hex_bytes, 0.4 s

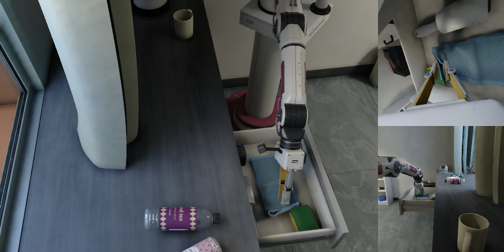R 274 1115 533, -5 82 -57, -13 56 82, 20. Camera 1179, -3 80 60, 100 3 0

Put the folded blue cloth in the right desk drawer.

62881044165080D7F6E4A
